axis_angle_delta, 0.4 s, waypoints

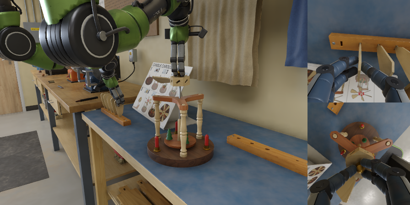R 502 -128 279, 0 0 -100, -87 -49 0, 6, tips 0 -12 145, 12 12 146, -12 11 146. L 555 293 100, 34 -5 -94, 23 97 3, 1, tips 0 10 146, 12 -8 147, -12 -8 147. Base. Camera -72 -590 361, 68 69 -24, 71 -70 -3

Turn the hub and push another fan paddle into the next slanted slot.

right position: 0.0 0.0 0.1; rotation: -0.01 0.05 1.00 1.5; gripper: 0.0; thumb: 0.0 1.0 -0.4; index: 0.0 -0.9 -0.3; middle: 0.0 -0.9 -0.3
left position: 0.0 0.0 0.5; rotation: -0.98 0.20 0.05 0.9; gripper: 0.0; thumb: 0.0 -1.7 -0.9; index: 0.0 1.1 -0.6; middle: 0.0 1.1 -0.6
base: 0.0 0.0 0.0
